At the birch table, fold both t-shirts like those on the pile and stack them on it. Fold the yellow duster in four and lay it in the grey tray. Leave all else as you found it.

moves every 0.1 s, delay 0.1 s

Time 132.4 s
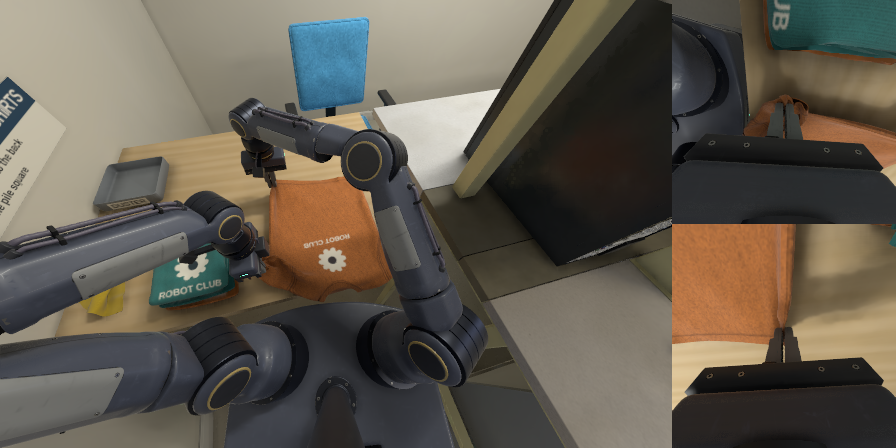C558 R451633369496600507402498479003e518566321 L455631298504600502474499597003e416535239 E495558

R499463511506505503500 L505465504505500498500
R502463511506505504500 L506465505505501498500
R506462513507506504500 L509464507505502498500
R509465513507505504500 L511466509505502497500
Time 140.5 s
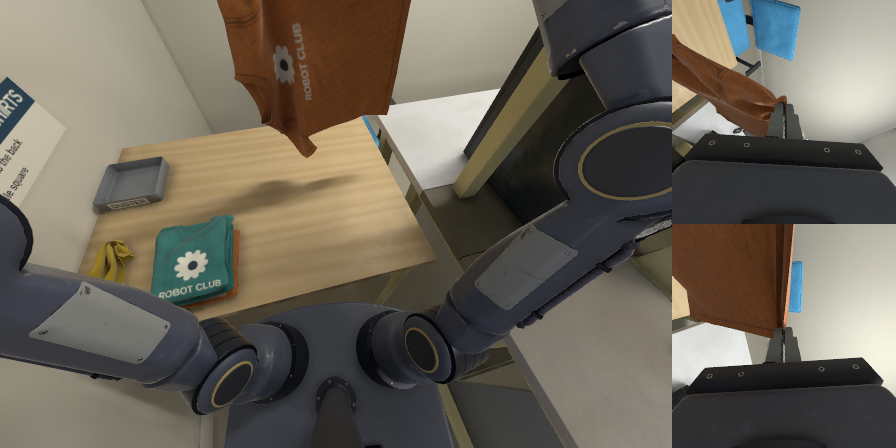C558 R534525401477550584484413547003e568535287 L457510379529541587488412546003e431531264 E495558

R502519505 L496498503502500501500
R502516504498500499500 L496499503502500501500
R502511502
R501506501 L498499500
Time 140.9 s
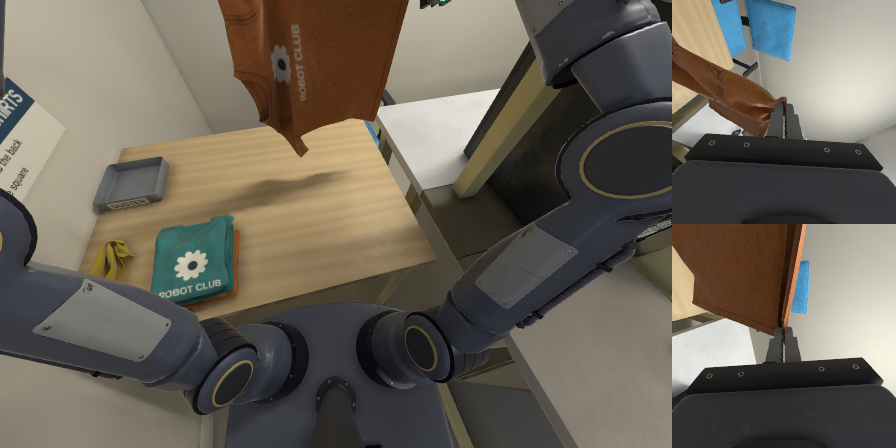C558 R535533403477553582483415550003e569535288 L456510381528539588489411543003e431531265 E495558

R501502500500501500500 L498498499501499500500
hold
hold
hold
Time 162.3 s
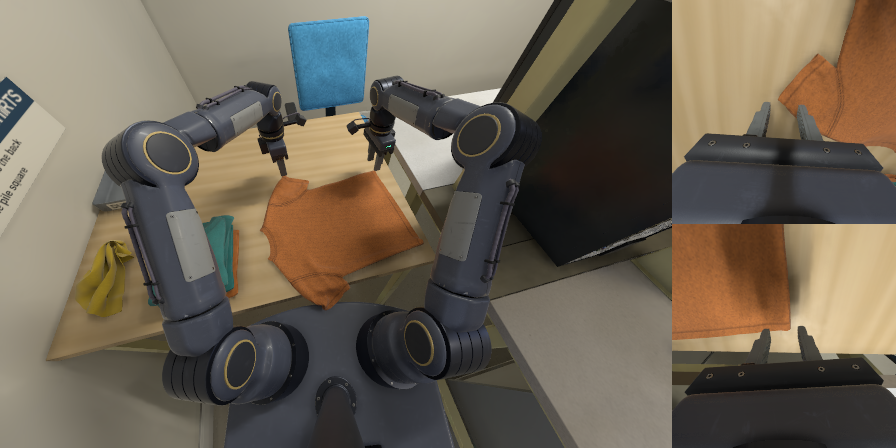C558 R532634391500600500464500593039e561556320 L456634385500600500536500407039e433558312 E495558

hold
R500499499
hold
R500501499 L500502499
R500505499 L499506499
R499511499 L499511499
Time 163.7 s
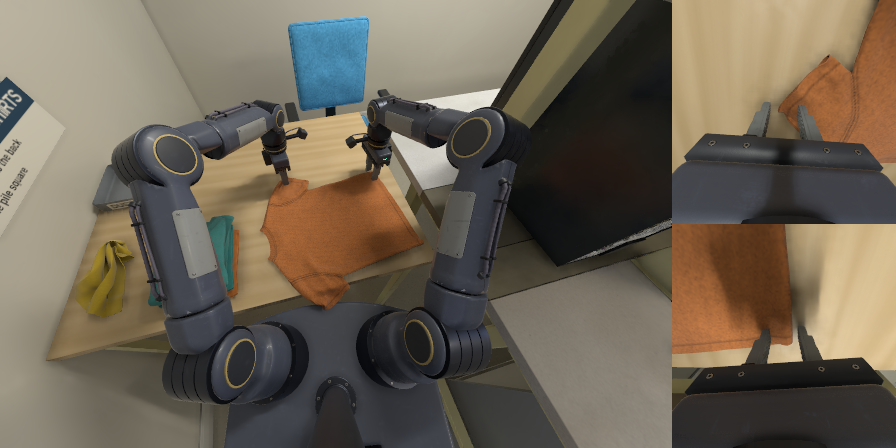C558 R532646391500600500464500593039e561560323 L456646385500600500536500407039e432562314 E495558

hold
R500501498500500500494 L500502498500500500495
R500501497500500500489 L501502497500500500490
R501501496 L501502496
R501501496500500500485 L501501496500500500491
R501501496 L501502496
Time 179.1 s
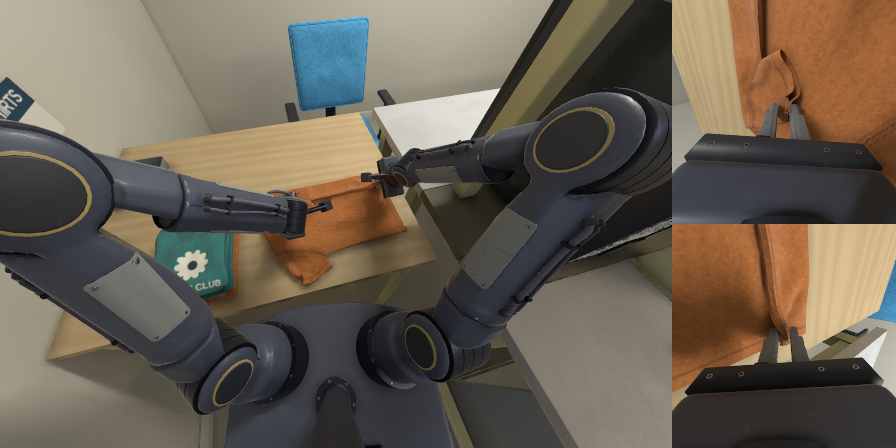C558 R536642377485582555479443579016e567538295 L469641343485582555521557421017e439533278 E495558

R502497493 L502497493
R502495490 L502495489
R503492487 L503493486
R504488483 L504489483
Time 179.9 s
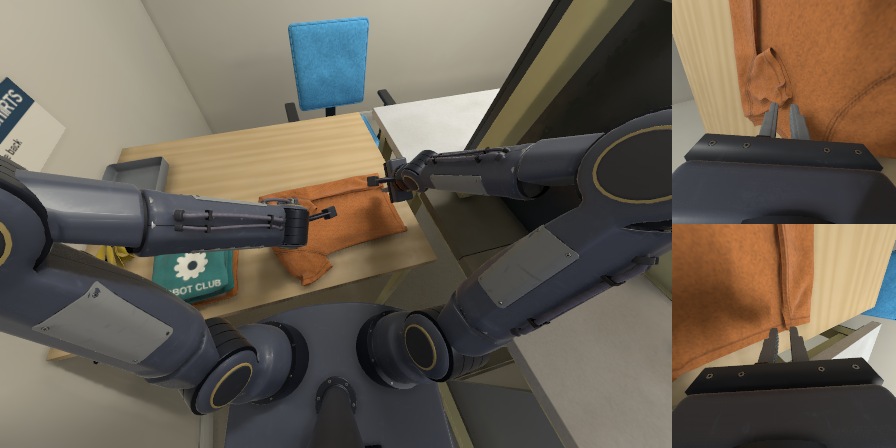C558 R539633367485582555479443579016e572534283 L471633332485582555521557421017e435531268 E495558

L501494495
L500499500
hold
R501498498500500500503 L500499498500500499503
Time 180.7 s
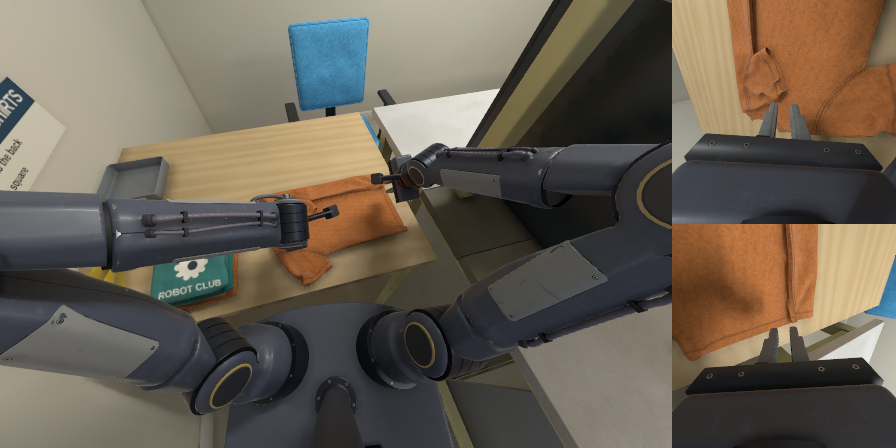C558 R541629362487586550478449583022e575533276 L473628327487586550522551417025e431531262 E495558

R510494470483500496500 L509494466483500495500
R511498469483500496503 L510498464483500495503
R510502469483500496500 L510502464483500496500
R511506468482500495503 L510506461482500496503
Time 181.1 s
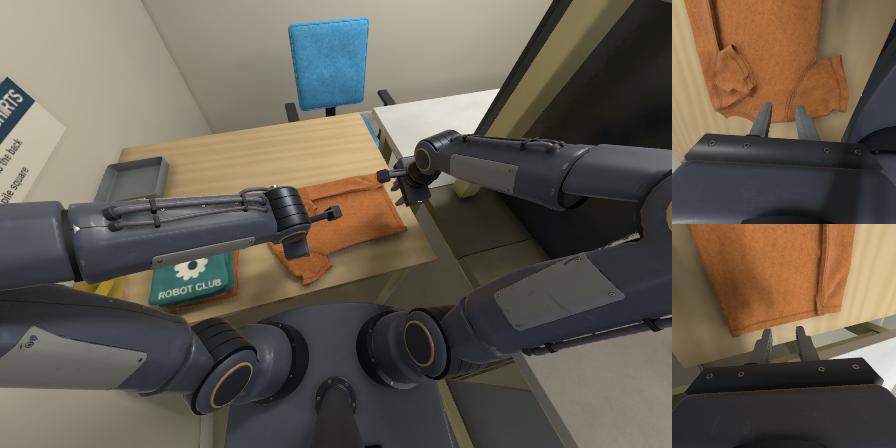C558 R545628350492596528475471592034e577533271 L477626313493596528525529408034e427531257 E495558

R511511470483500495500 L509511461483500496500
R510513472484500496500 L509514463484500496500
R508512477488500497500 L507513471487500497500
R505509484492500498500 L505510479491500498500
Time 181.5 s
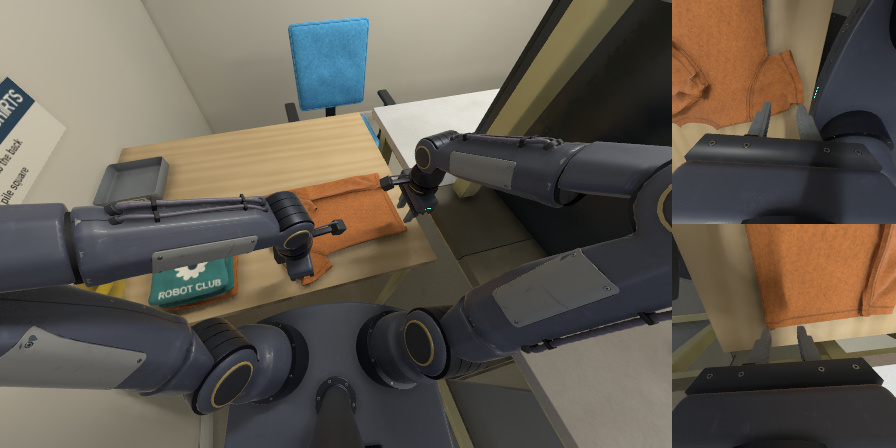C558 R549632338498600505474494596037e576533272 L481631298498600506525506403037e427531257 E495558

R502505492496500499500 L502506489
R501501496498500499500 L501502495498500499500
hold
hold
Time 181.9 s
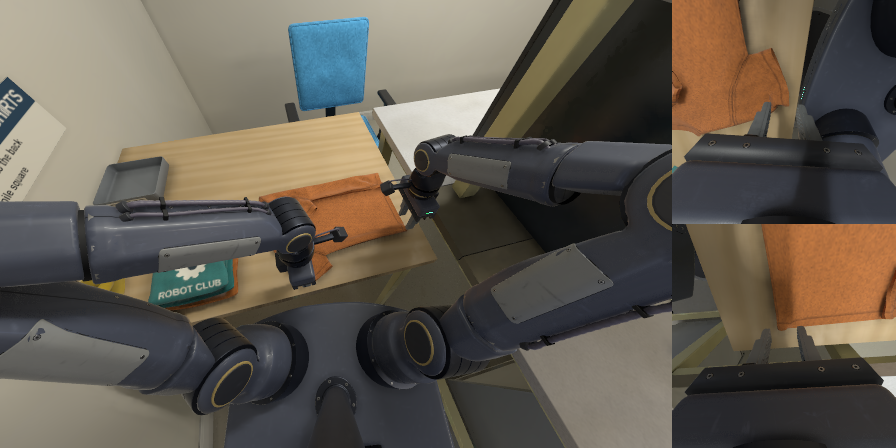C558 R550634335500600500474500597037e576533274 L482633294500600500525500403037e428531259 E495558

R499504499 L500504500
R498508499 L501509500
R498513498 L502515500
R499516498 L503519499
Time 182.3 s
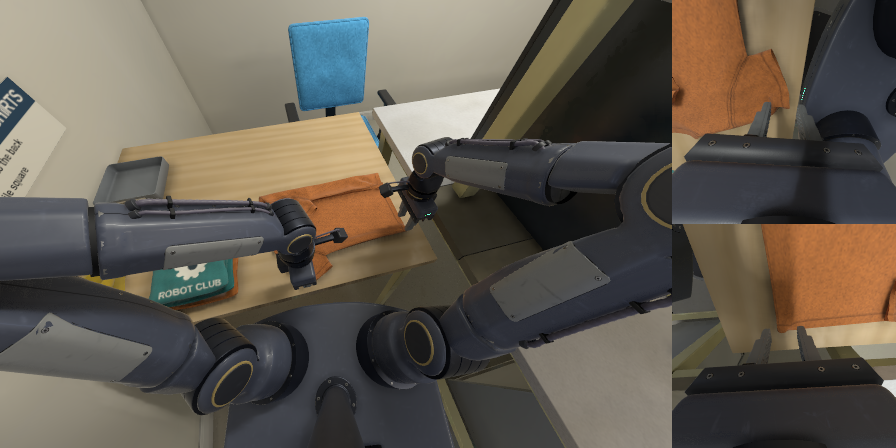C558 R550636335500600500474500597037e576534275 L482636295500600500526500403037e429531261 E495558

R499518498 L502521499
R499519499 L501520499
R499515499 L500515499
R500511499 L500510499
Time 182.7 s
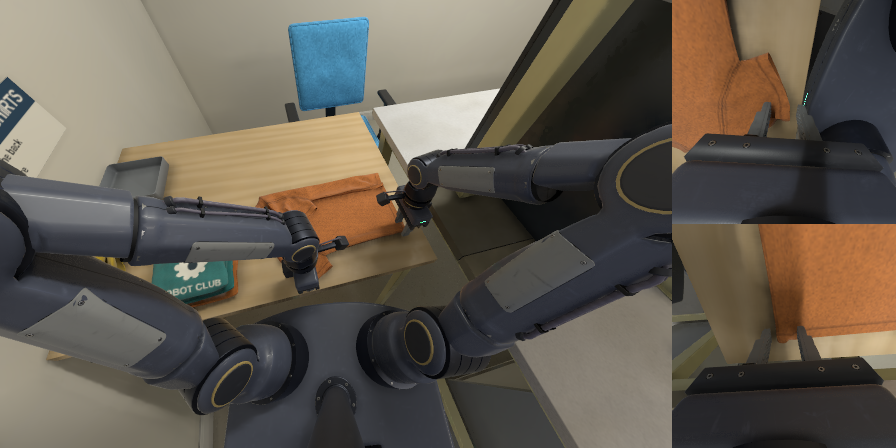C558 R550645335500600500474500597037e575535281 L483645295500600499526499403037e434531269 E495558

L500505499
hold
hold
L499502499500500500500
hold
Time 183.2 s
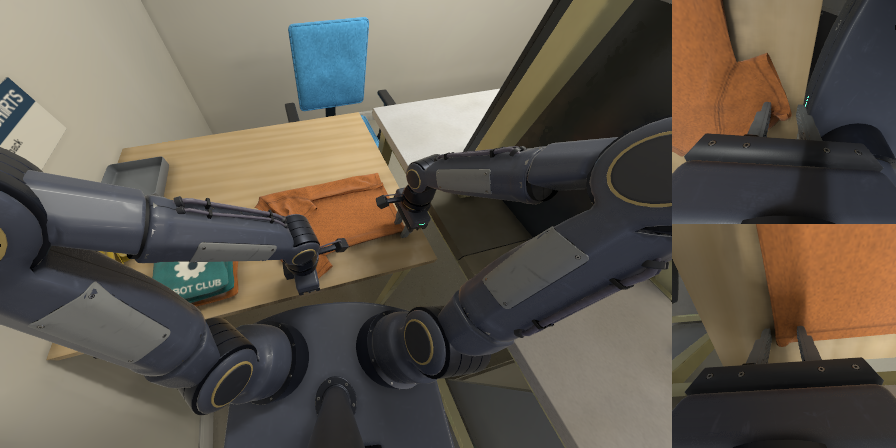C558 R550646335500600500474500597037e575535282 L483646295500600500526500403036e435531270 E495558

hold
R500501500500500500496 L499501500499500500497
R499501501500500500491 L499501502499500500492
R499501502 L499502502
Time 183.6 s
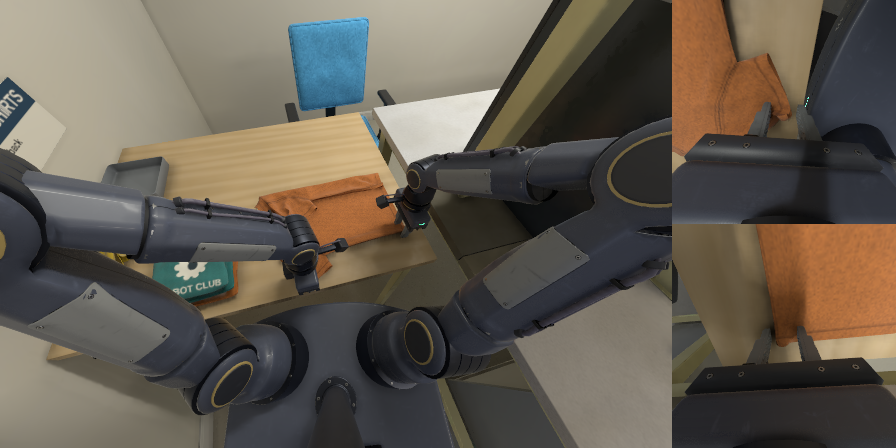C558 R550646335500600501474499597037e575535282 L483646295500600500526500403036e434531270 E495558

R499501502499500500490 L499502502500500500489
R499501502 L499501502
R499501502499500500495 L498501502500500500495
R499501502 L498502502
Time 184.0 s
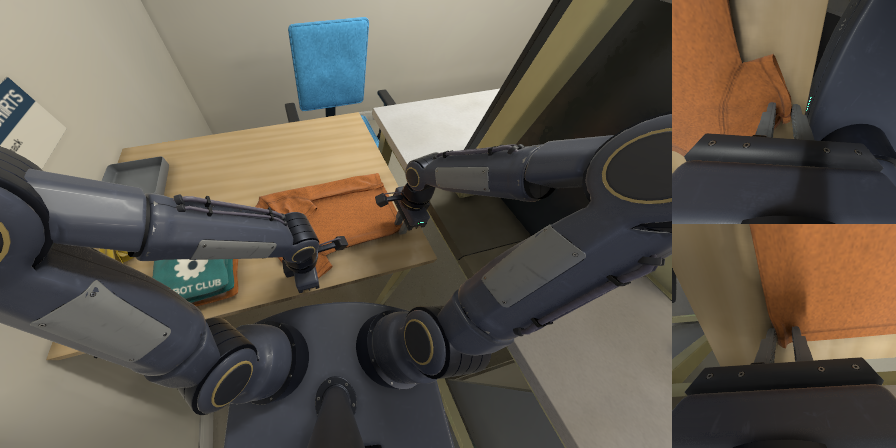C558 R549646336500600500474500597018e575535283 L483646297500600501526501403018e434531270 E495558

R499501502500500500496 L498501502499500500496
R499501502 L499501502
R499501502500500500493 L499502502500500500493
R499501503500500500493 L498502503500500500493
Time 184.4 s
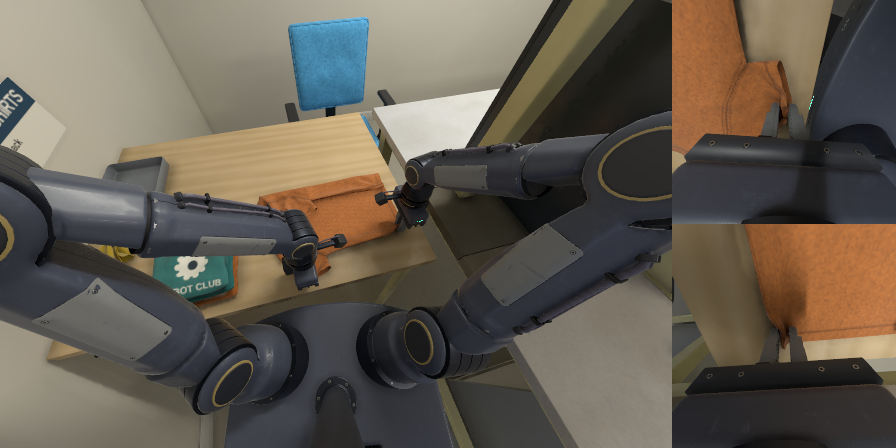C558 R549646337500600500474500597007e575536284 L483646298500600500526500403007e434532271 E495558

R498501503 L498501503
R498501503 L498502503
R499501502
hold
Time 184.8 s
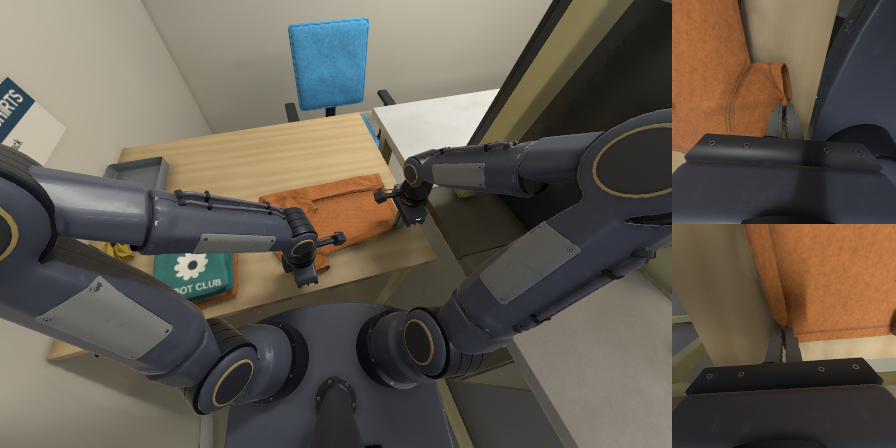C558 R548646339500600500474500597005e574536285 L482646299500600500526500403005e434532271 E495558

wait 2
R500499500 L499497500
R500498500 L499492500
R499496500 L499488501
R499494500 L499485501
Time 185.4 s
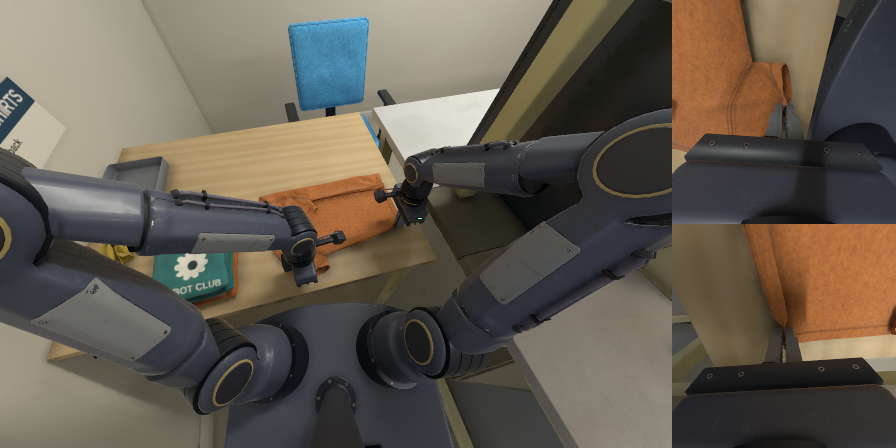C558 R549645339500600500474500597005e574536285 L482644299500600500526500403005e433532270 E495558

R499493500 L499484502
R500493500 L499484502
R499493501 L499483505
R499493502 L498483506
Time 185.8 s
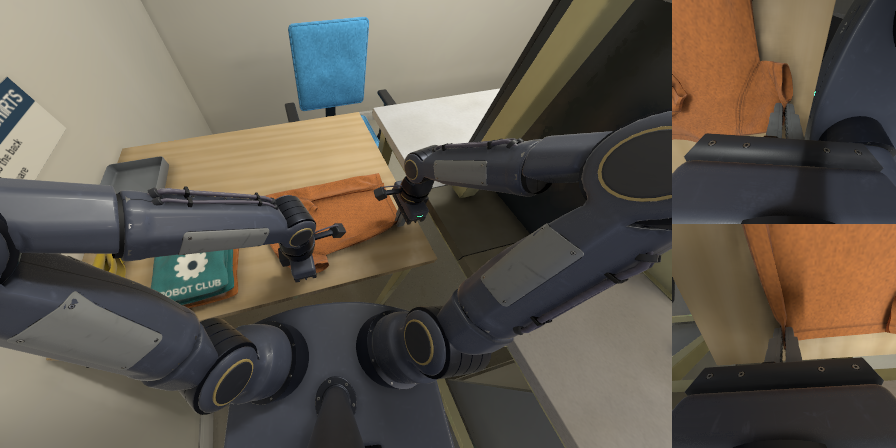C558 R548643339500600500474500597004e574535284 L482638300500600500526500403005e430531265 E495558

R499493503498500499500 L498482508498500500500
R499493503496500499500 L497482509496500499500
R498494503495500499500 L497482512495500499500
R498493504495500499500 L496482514495500499500
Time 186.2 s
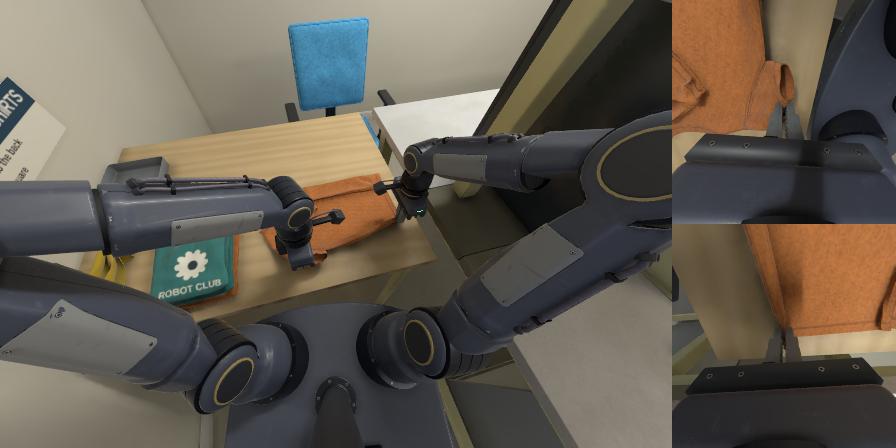C558 R548640340501600497474503597004e574536284 L481631303501600497526497403005e428531263 E495558

R498493505495499498500 L495482515495500499500
R498493506494500498500 L494484517495500498500
R498494507494500498500 L495485519494500498500
R498495507494500499500 L495487521494500499500
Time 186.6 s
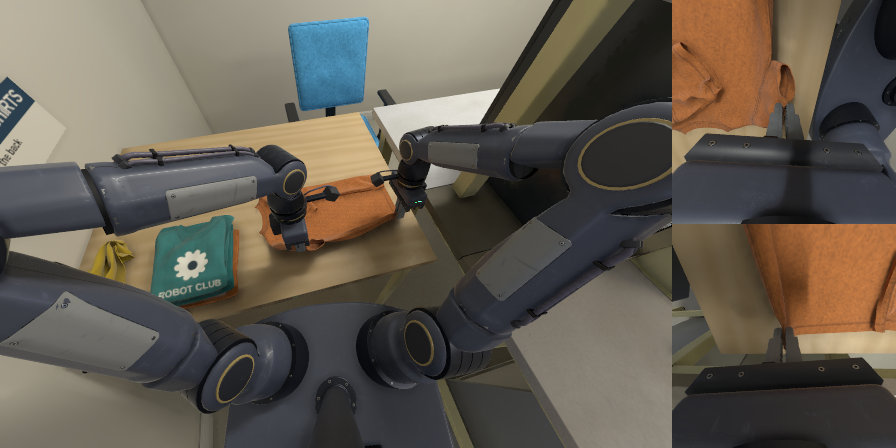C558 R547637343503599488475512596004e572537290 L479623311503599489525488404005e428532267 E495558

R498496507494500499500 L494488522494500499500
R497496508494500498500 L493490524494499499500
R497496509494500498500 L493493525494499498500
R497497509494500498500 L493494526494500498500
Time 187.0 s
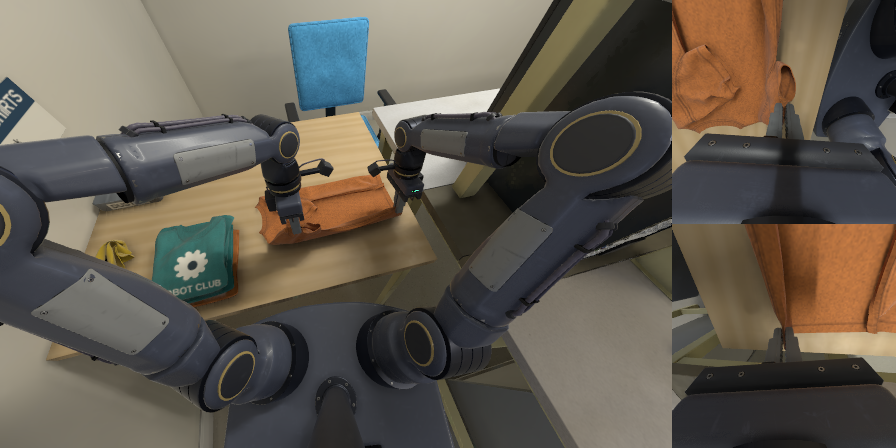C558 R546636347505598480475521595004e570540297 L476618321505598480526479406005e430534275 E495558

R497498509494500499500 L493497526494500498500
R497499509494500499500 L493499525495500499500
R498500509494500498500 L493502525495500499500
R498500508494500498500 L493504524494500499500
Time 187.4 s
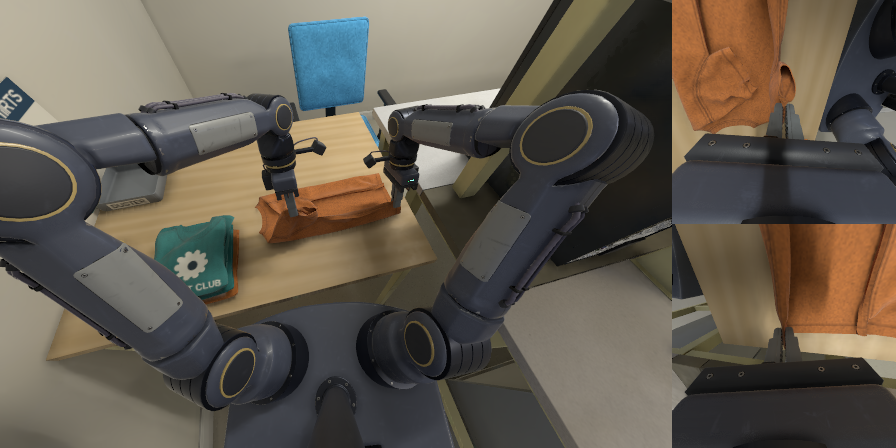C558 R545635350507596472475529593004e568542302 L474617330507596472525471408005e431537282 E495558

R497501508494500498500 L494506523494500498500
R497502508494500499500 L494508522494500498500
R498503507495500499500 L494510520495500498500
R499503506495500498500 L495511518495500499500
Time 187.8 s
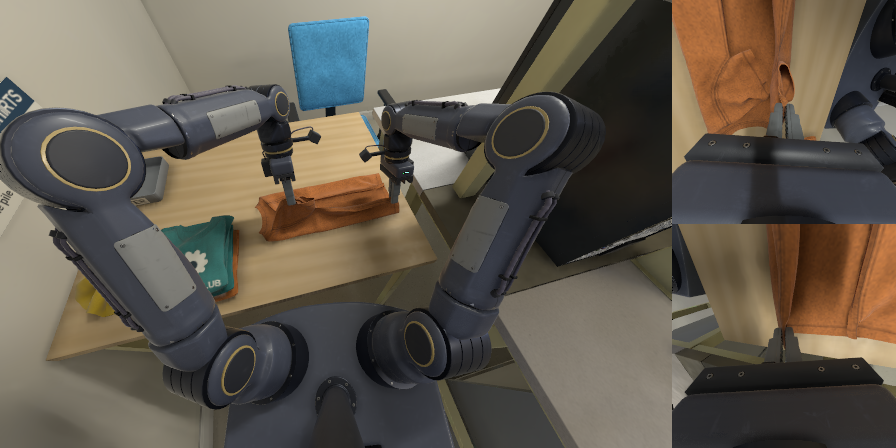C558 R544636354509593464476537590004e565547309 L471619340509593464524463410004e433542293 E495558

R499503505495500498500 L496512516495500499500
R498503504495500499500 L496512514495500499500
R499502502497500499500 L497508508497500499500
hold
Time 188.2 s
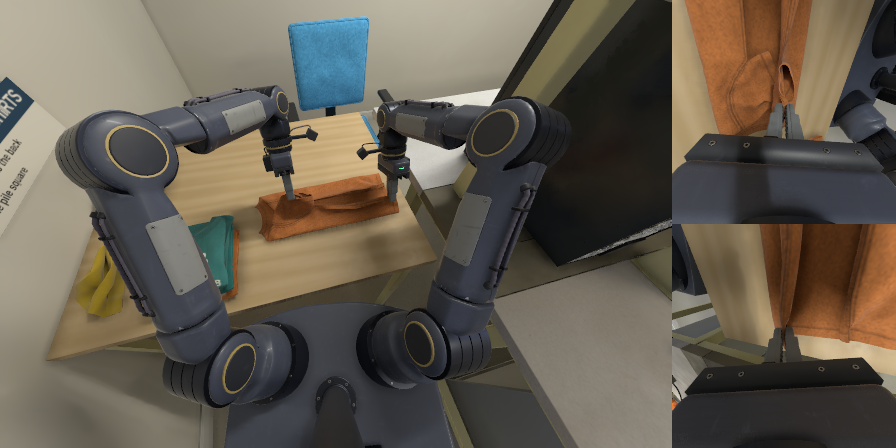C558 R544637356511590457477544587004e563551315 L469625347511590457523456413004e435549303 E495558

hold
hold
hold
hold
R500501501498500500500 L499505503498500500500
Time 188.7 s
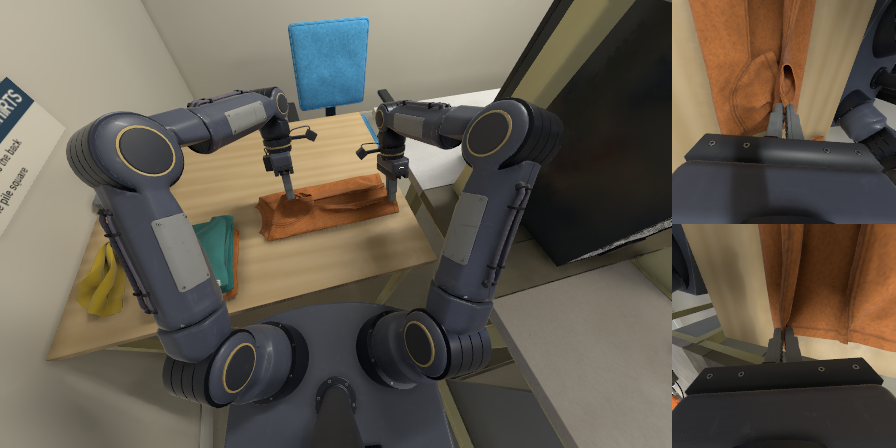C558 R544638357512589456477545586004e562552316 L469625348512589456523455414004e435550304 E495558

R499503502496500499500 L497511508496500499500
R499505503495500499500 L497515510495500499500
R499504502495500499500 L497514508496500499500
R500503500496500499500 L498513505496500499500
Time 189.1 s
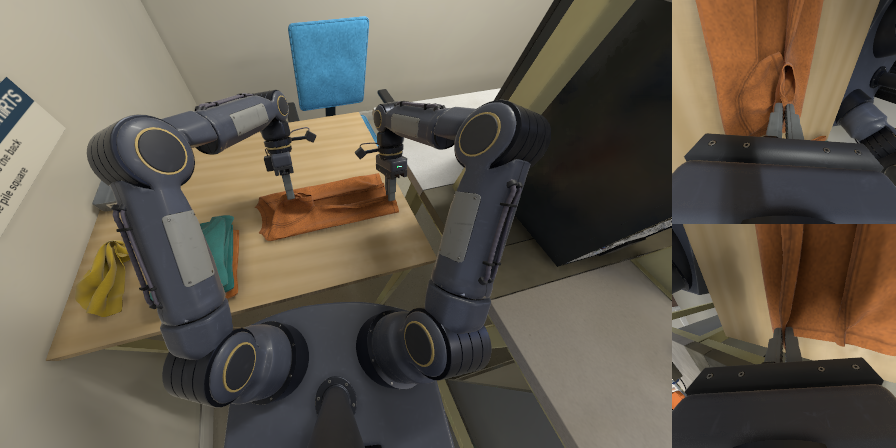C558 R543639358513587452477549584004e561555318 L468629351512587452523451416004e435554308 E495558

R500503500496500499500 L499513504496500498500
R499503500497500499500 L499513503496500499500
R500504500497500499500 L499512502497500499500
R500503499497500499500 L499510500497500499500
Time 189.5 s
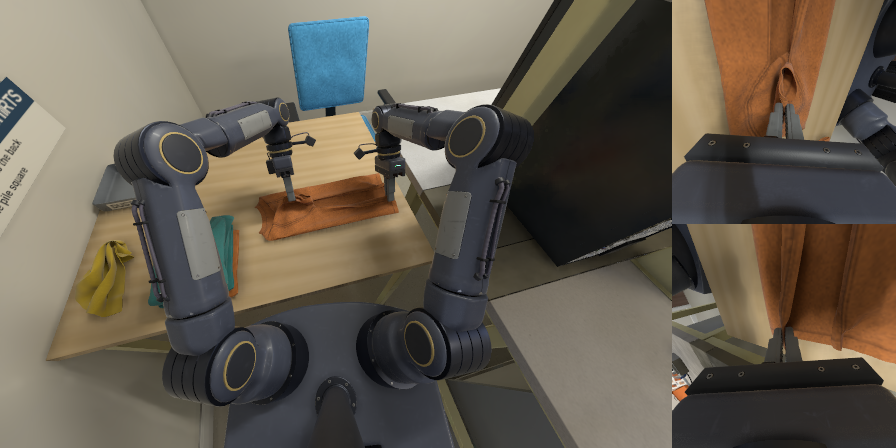C558 R543641358514584447478554581004e559558322 L467635353514584447522446419004e436560314 E495558

R500502499497500499500 L500509500
L500505500499500500500
hold
R500500499
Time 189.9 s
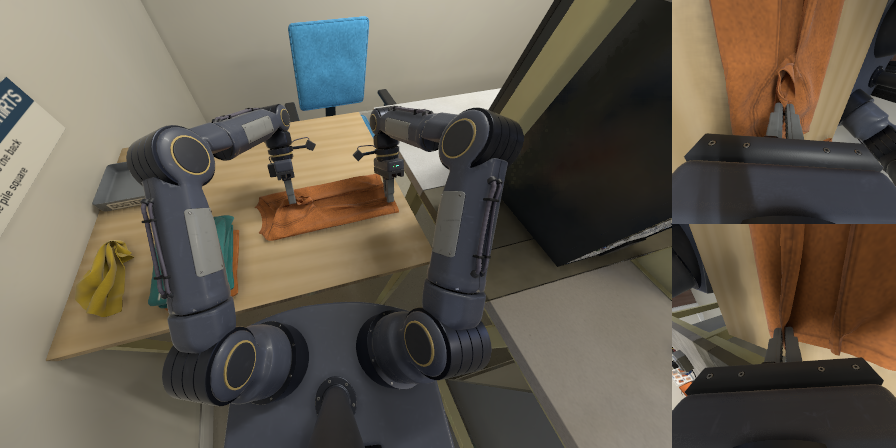C558 R543642358515582444479558579004e558560324 L467639354514582445521443421004e436563316 E495558

hold
hold
R500499499
R500499499500500500506 L500499499500500500506
hold
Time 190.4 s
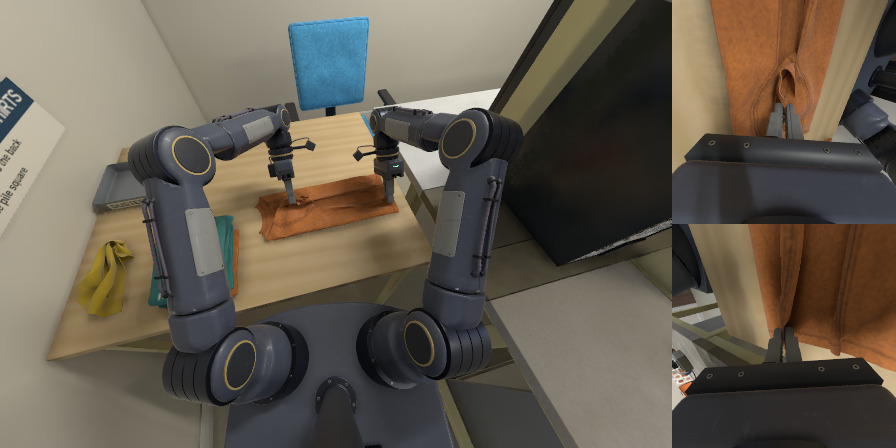C558 R543642358515582444479558579004e558560324 L467639354514582445521443421004e436563316 E495558

hold
hold
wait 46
R500499499500500500506 L500500499500500500506
hold
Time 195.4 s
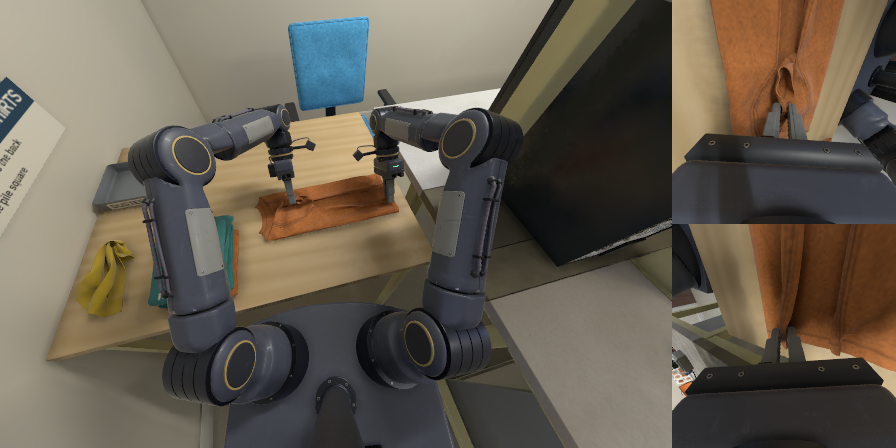C558 R543642358515582444479558579010e558560324 L467639354514582444521443421010e436563316 E495558

hold
L500499499
hold
hold
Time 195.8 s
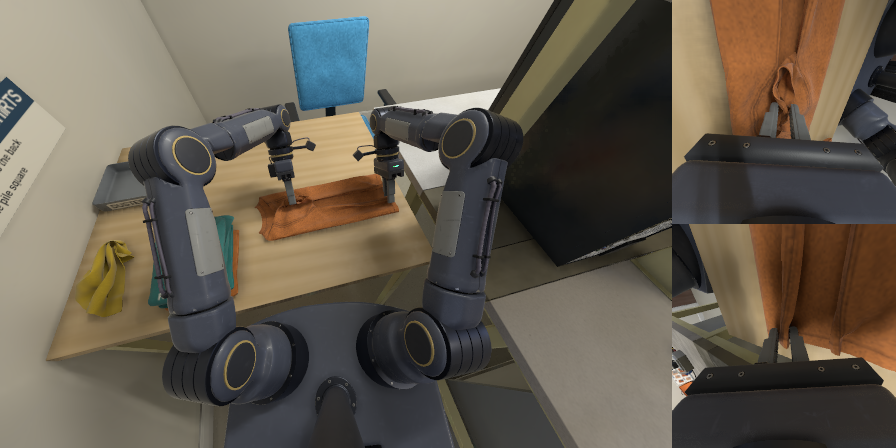C558 R543642358515582444479558579016e558560324 L467639354514582444521443421016e436563316 E495558

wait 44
L500499499
R499499500 L500499500
R499498502 L499498502
R498497504 L499497504
R498496506 L498496506
R497495509 L497494509
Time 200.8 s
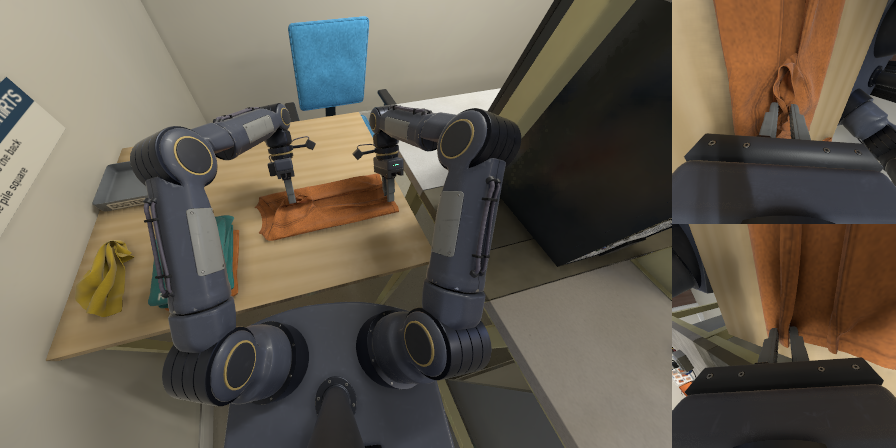C558 R543641359515582444479558579016e558561324 L467638355514582444521443421016e436564317 E495558

R496492513 L496492513
R496488516 L495488516
R496483517 L495484517
R495478517 L495479516
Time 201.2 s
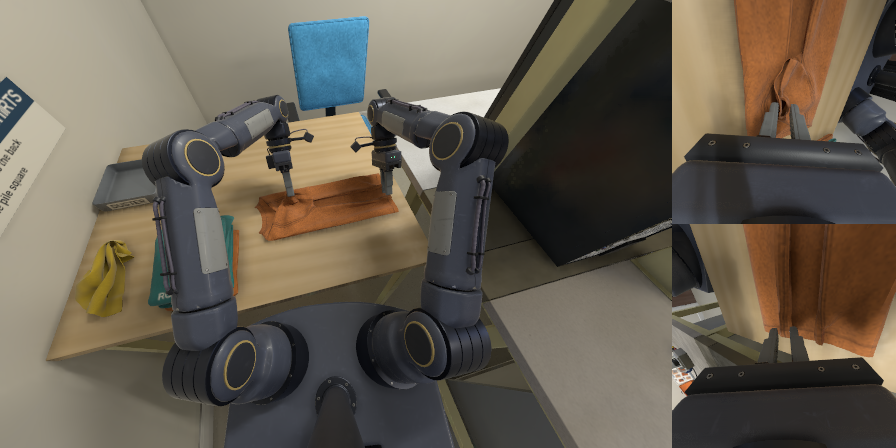C558 R541638365515582444479558579016e556564327 L465635360514582444521443421016e438567319 E495558

R495478514 L496477514501499500500e516507506
R498487507 L498485508e515503503
R500495501 L500493502501500500500e509501501
hold
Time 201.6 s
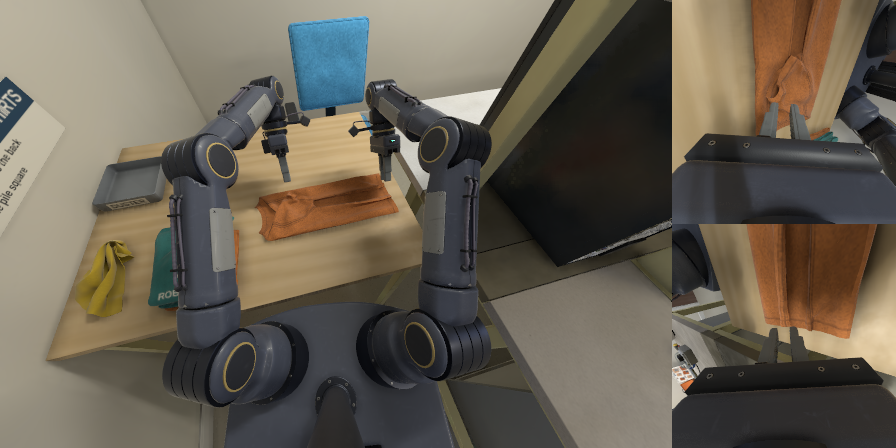C558 R540631370515582444479558579016e552567329 L464627366515582445522443421016e443570321 E495558

hold
hold
R501498497503503499500 L505498501502503499500
R502496494506506499504 L510496503504506499504
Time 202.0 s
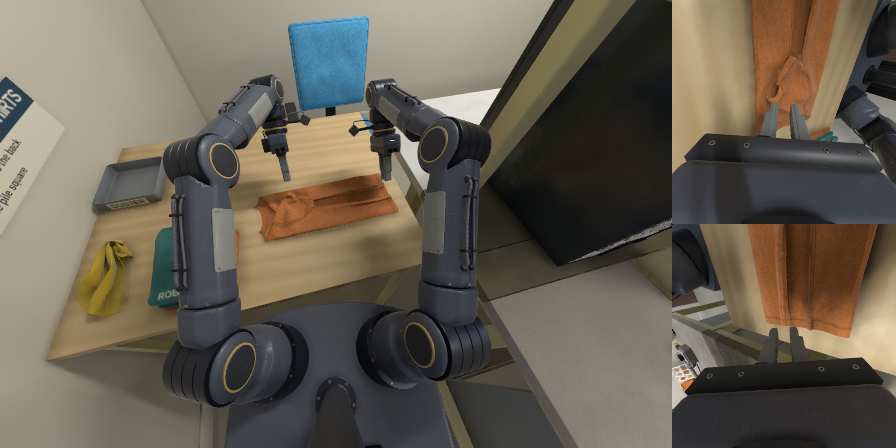C558 R540631370514582445480557580016e553566328 L464627367515583446520444420016e444569321 E495558

R503494490510510498500 L517493505508510498500
R504493489511513498507 L521492506511512498507
R504493489513514498500 L523491507512513497500
R504494489513514497509 L523492507512513497500
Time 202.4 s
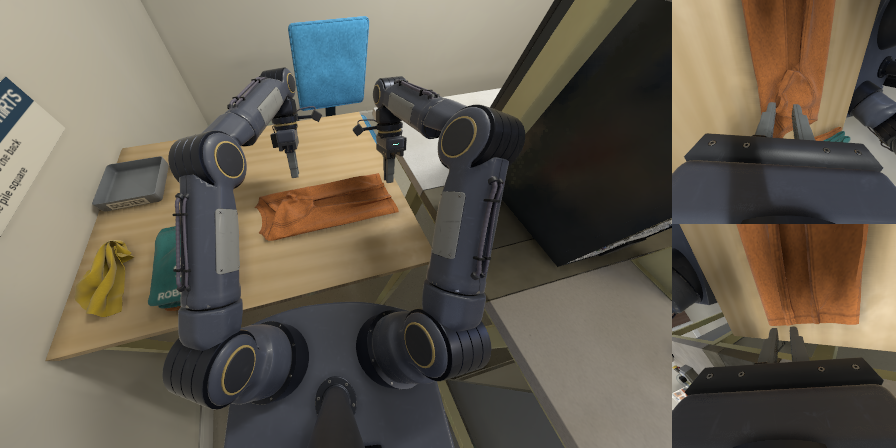C558 R541628367509588454493546588022e557558322 L471624369509588454508453412023e447567320 E495558

R503494489513514497500 L522493507512513497500
R503495490512514498503 L523494506512513497505
R503496491512514498500 L523495507512513497500
R503497491512514497500 L524496506512513497500
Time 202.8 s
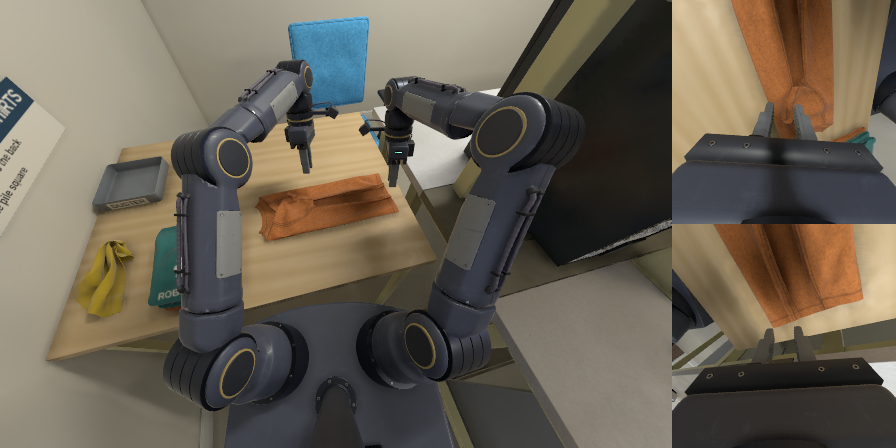C558 R543627363505595470513530595028e562547311 L481622372506594468489468406028e452563317 E495558

R503497492512514498500 L524497506511514498500
R503498492511515499504 L525499505510514499504
R502499492510515501500 L525500506509515500500
R502499492508515502500 L524501505509516501500
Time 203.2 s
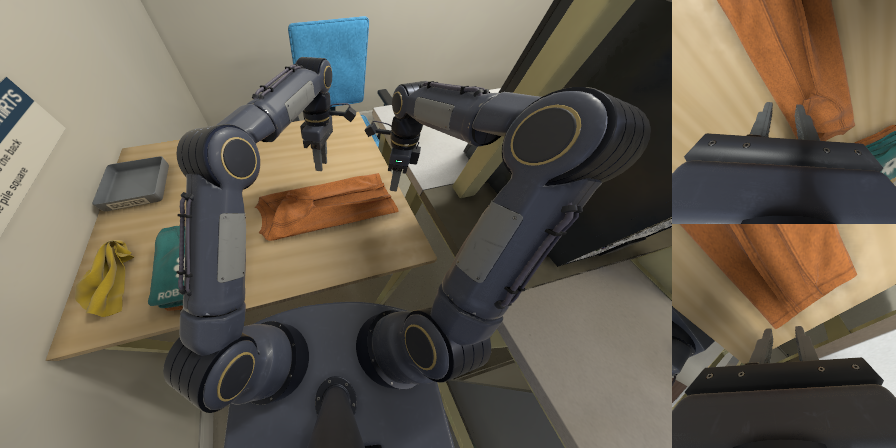C558 R544626360502599485534514593032e565541300 L491621375503598481470483406032e456560315 E495558

R502500493508515503500 L525501505509517502500
R502500493508515503503 L525501504508517502503
R502501493508515503500 L526502505508517502500
R502501493508516503500 L526503504508518502500
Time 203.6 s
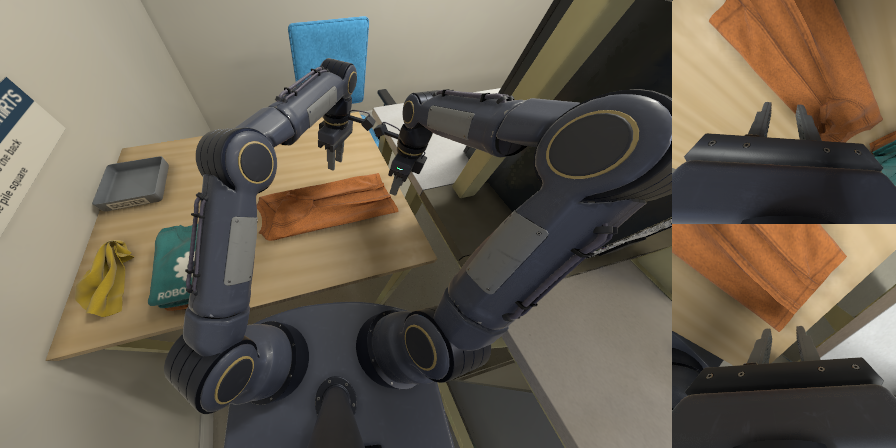C558 R545627357496600497553505585035e568537292 L501622378497600493448492415035e463561314 E495558

R502501494508515503500 L526504504508517502500
R501501495507515503503 L525504504508517502500
R501502495507515503500 L525504504508517502500
R500502496507515503500 L525504504508517502503
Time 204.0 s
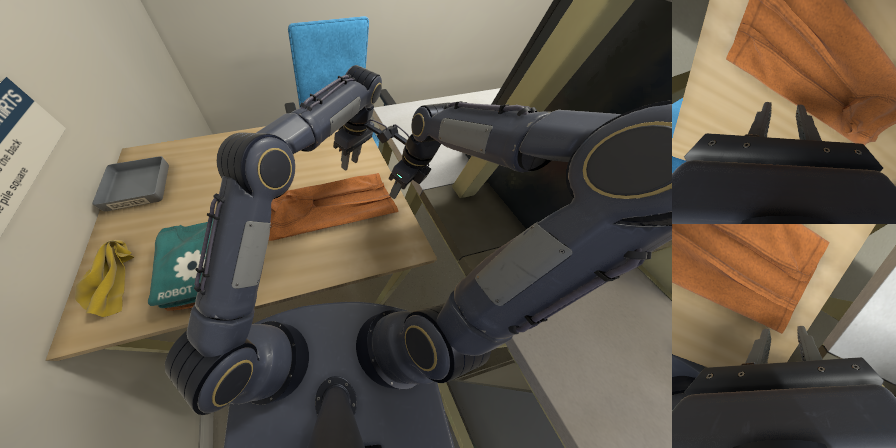C558 R546628356492599509570499571038e570534284 L512624380493600505428499430035e470562313 E495558

R500502496507516504500 L525506504507516503500
R500503497505517505500 L526507504506516505500
R500505497504517506500 L526509505505516506500
R500507498504517507500 L526511505505516506500
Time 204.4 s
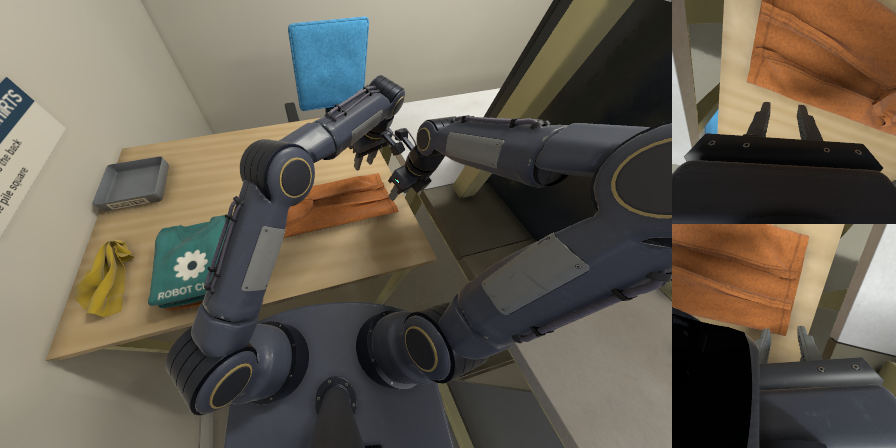C558 R546629355489598519585499553038e572533278 L523627382490598516414499449038e478565313 E495558

R500508498504517507500 L526513505505515505500
R500508498504516506500 L526513504504515505500
R499506498503513505500 L521511503503513505500
R499504498502509504500 L514508502503509503500
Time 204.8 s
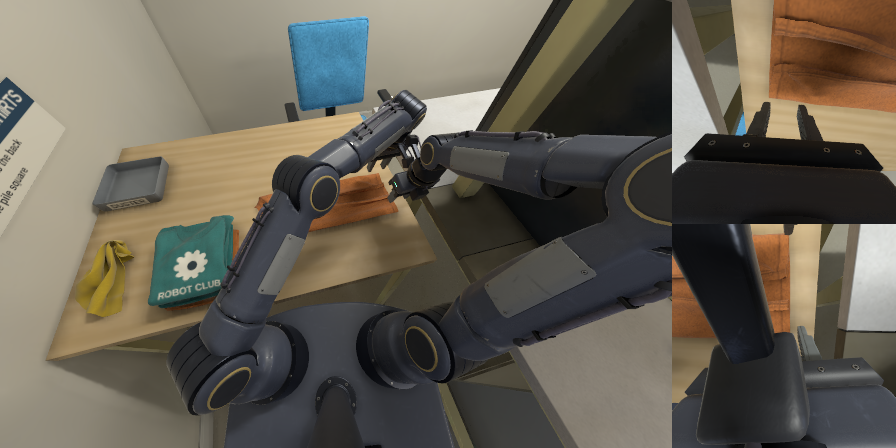C558 R546633354486595528595506530038e573533275 L535633385486596524405493471038e490575312 E495558

R499502499501505502500 L506503501502504501500
R499500499 L502501499
hold
hold
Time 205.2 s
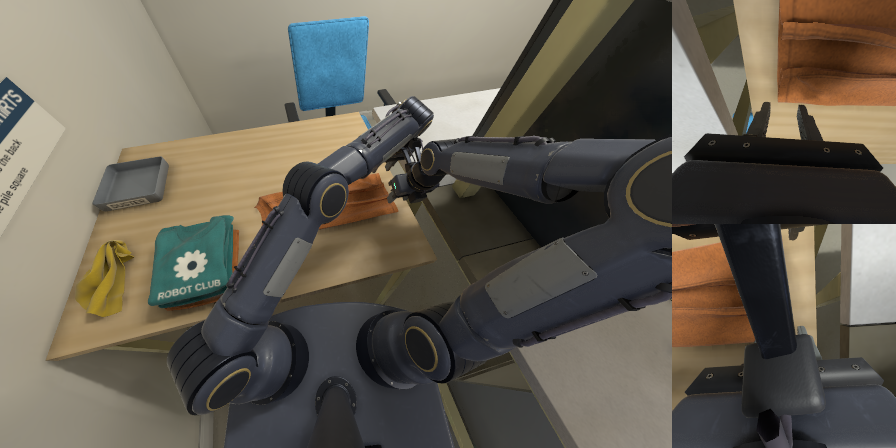C558 R546634354485594529596507526038e573533275 L537634385486595526404493474038e492577312 E495558

R499503499 L498503499
R498508499 L498508499
R497514499 L497513498
R497516499 L497516498
